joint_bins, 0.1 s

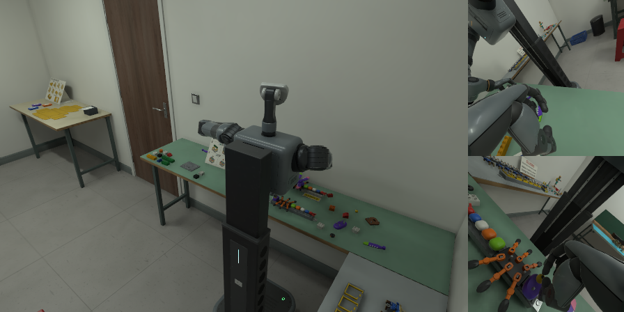R joints 66 4 -93 56 -76 87 48, 330 94 848, 0 -1 -100, -97 -24 1, 0, tips 17 34 108, 24 53 109, 6 44 75, -13 40 67. L joints 26 78 -42 72 115 -98 -133, 397 520 923, -2 -2 -100, 59 81 -3, 14, tips 18 -25 108, 26 -67 109, 6 -44 75, -13 -40 67. Torso joints 759. Base. Camera -986 -601 1889, 70 54 -46, 61 -79 0

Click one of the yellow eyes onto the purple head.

127 127 127 126 128 127 127 0 128 130 128 128 128 128 128 128 128 128 128 128 128 128 128 128 128 128 128 36 128 128 128 128 128 128 128 128 128 128 128 128 128 128 128 128
